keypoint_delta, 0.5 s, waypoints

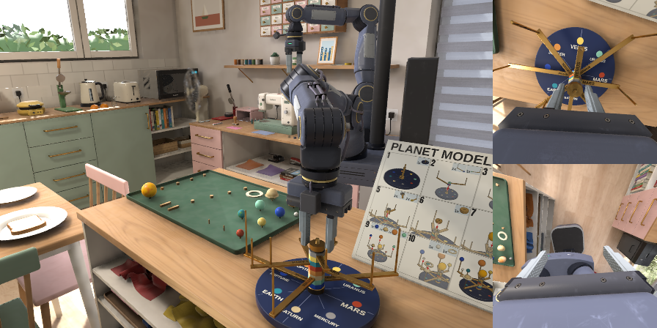R 207 69 1635, 0 100 0, 46 0 89, 110. L 127 350 624, 0 100 0, 81 0 -59, 39. Base. Camera 1317, -1 29 96, 100 3 0

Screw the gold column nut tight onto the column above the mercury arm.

R500500500500500500500500500 L500501500469500524530500476 B500500500
